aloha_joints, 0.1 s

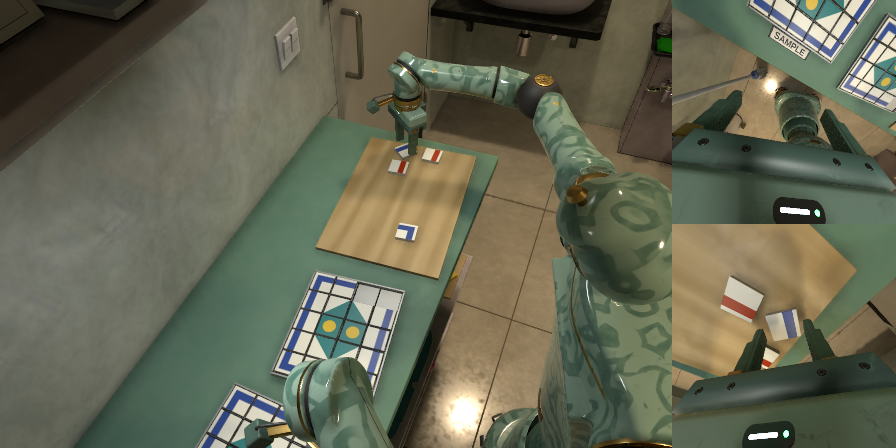R joints 116 81 -99 75 -126 112 -78, 471 -607 893, 0 0 -100, 57 -82 0, 52. L joints 151 48 -111 102 163 -121 93, 477 250 1087, 1 0 -100, 1 -100 0, 110. Torso joints 203. Base. Camera 391 454 1801, 17 -64 -75, -98 -18 -8
[2.635, 0.836, -1.935, 1.785, 2.850, -2.113, 1.626, 1.00, 2.021, 1.414, -1.732, 1.304, -2.191, 1.963, -1.364, 0.47, 0.203, 0.000, 0.000, 0.000]

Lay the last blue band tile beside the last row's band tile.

[2.635, 0.836, -1.935, 1.785, 2.850, -2.113, 1.626, 1.00, 1.999, 1.419, -1.732, 1.311, -2.173, 1.931, -1.347, 0.47, 0.203, 0.000, 0.000, 0.000]
